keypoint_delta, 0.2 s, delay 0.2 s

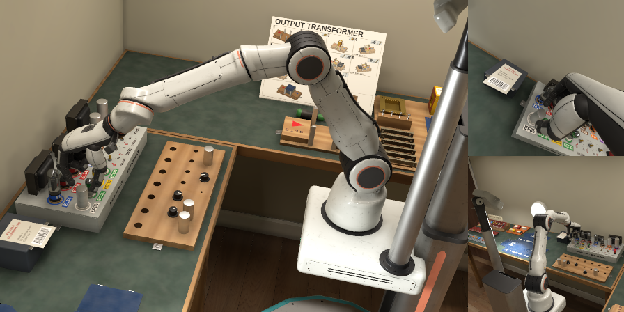R -306 1019 1254, -4 100 -1, -97 -3 26, 23, tips 21 35 177, 22 98 178, 9 62 105, -14 57 92, -30 56 83. Base. Camera 1152, 5 58 81, 100 -9 0

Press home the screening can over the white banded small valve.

R528500492497500501506500499t500500500i500500500m500500501r500500501l500499501 B500500500
